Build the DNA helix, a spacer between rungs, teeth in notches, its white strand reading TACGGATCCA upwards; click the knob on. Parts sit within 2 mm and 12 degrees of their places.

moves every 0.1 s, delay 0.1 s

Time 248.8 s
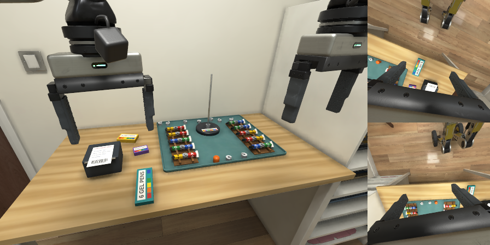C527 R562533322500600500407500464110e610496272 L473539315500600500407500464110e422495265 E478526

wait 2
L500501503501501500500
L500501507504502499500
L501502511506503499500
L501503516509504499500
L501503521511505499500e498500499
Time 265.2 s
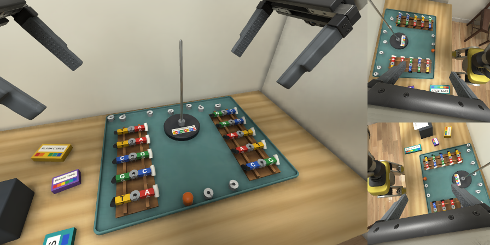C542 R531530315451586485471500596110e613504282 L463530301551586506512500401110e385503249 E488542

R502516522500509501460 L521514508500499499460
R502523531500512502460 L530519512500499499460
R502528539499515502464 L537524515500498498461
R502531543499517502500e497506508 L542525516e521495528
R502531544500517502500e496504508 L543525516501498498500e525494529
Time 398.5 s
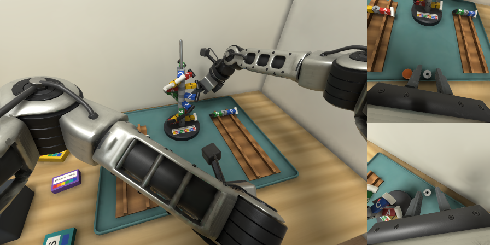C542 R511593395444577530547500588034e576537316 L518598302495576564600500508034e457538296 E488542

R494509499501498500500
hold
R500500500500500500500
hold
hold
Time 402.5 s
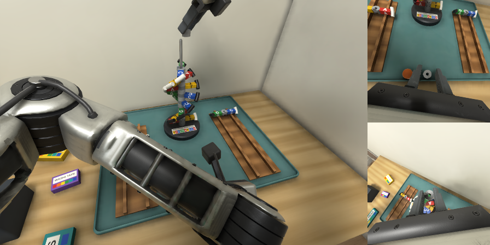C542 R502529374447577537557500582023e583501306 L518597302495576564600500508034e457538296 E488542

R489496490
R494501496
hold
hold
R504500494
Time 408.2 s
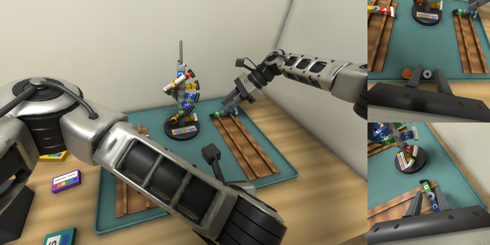C542 R541597379436577498498500600034e591541310 L518598302495576564600500508034e457538296 E488542

R500509500
R500506500e499498500
Re499496500
L500500500
hold
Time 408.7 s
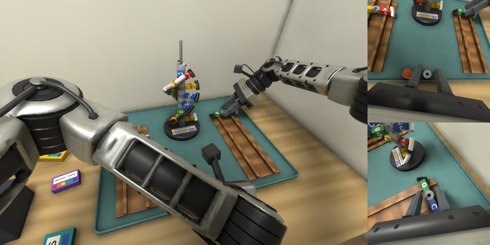C542 R541601379436577499498500600034e590542311 L518598302495576564600500508034e457538296 E488542

hold
R500500500500500500466
hold
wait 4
R501499500
R501494500
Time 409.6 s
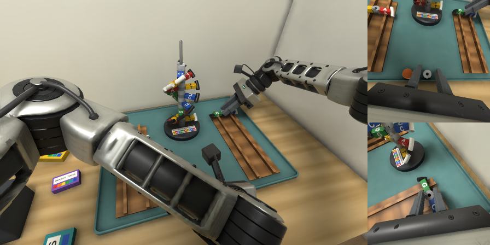C542 R541601379436577499498500600023e590542311 L518598302495576564600500508034e457538296 E488542

R500486500500501500500
R499474500500506500500
R497464501500511500500
R495457501500515500500
R493455500500518500500
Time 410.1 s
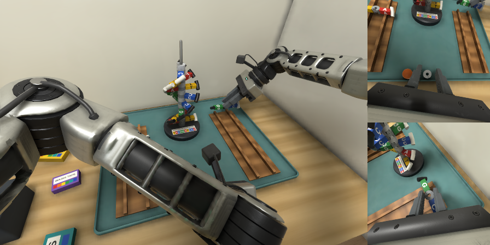C542 R540591379436577505507500600023e595536308 L518598302495576564600500508034e457538296 E488542

R490455498500519500500
R487456497500520501500
R485457497500520501500
R484458496499519500500e502472492
R482459496499519500500e497469494
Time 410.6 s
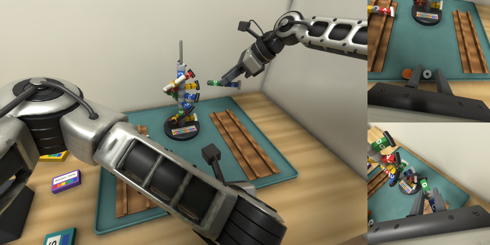C542 R534567378441576527541499591023e603523301 L518598302495576564600500508034e457538296 E488542

R480460495500520500500
R478461494500520500500
R477462494500520500500
R475463495499520500500
R474465494499520500500
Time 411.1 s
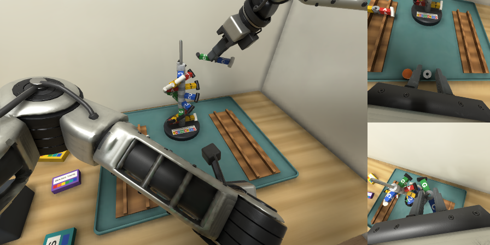C542 R522543375457577548574499568023e596503299 L518598302495576564600500508034e457538296 E488542

R472467494500520500500
R470470495500519500500
R471476497500516501500
R473484498500513501500e465480499
R479492500500508500500
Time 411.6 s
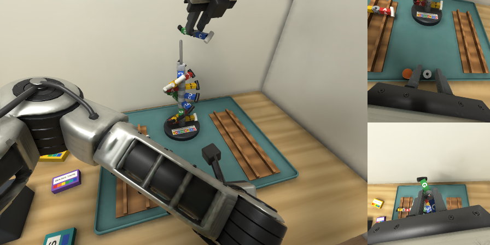C542 R508528373473577558591500542023e582490299 L518598302495576564600500508034e457538296 E488542

R485497500500504500500
hold
hold
R500500500
hold
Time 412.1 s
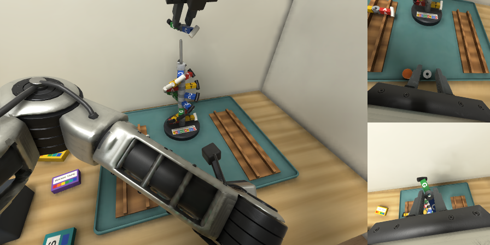C542 R502526373478577560594500534023e573487299 L518598302495576564600500508034e457538296 E488542

R499500499 L500501500
R499501491 L501508500
R498502482 L501514500
R499503482 L501514499
R499504487 L500512499
R499506494 L500509500
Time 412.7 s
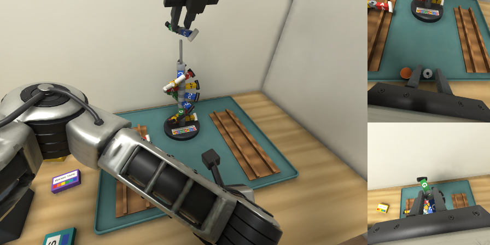C542 R501527367478577560594500534023e575485297 L518602302494576564600500508034e458540296 E488542

R499506499 L500505500
R500506500 L500502500
R500507500 L500501500500500500466
R500510500 L500500500
R500514500
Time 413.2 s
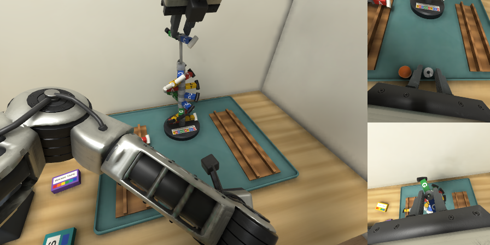C542 R500530365478577560594500534023e576486298 L518605302495576564600500508023e458542295 E488542

R500522501
R500525500 L500499500
R500523500 L500496500
R500517500 L500492500
R500512500e498500501 L500486501
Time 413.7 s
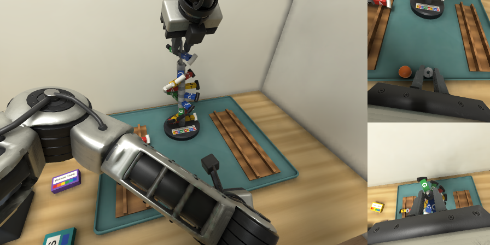C542 R501541365478577560594500534023e576488300 L518604302495576564600500508022e458541295 E488542

R500508500 L500482501
R499504500 L500484500
R500503500 L500489500
L500495500
hold
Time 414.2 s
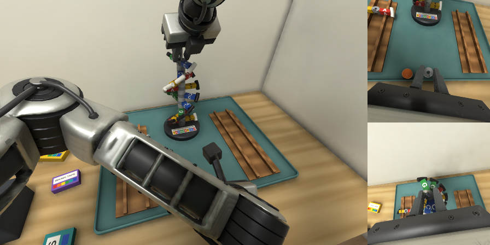C542 R501545365478577560594500535023e576489300 L518597302495576564600500508022e457538296 E488542

hold
R500500501500500500511 L500494501500502500500
R500500500 L500487503500505500500
R501496496 L499476509500509500500
R503491492 L498466516500513500500e474475501
